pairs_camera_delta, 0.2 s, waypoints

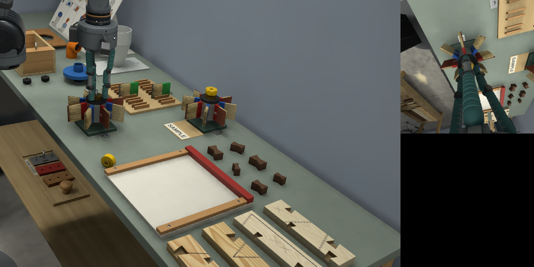R -285 -112 1360, -12 88 47, 42 -39 82, 29. Base. Camera 685, 12 -87 -47

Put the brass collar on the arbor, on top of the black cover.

position x=+0 y=+0 z=+0 rotation rx=+0.1 ry=+0.0 rz=+0.0 grip=+10 | base forward=+0 left=+0 turn_left=+0.0
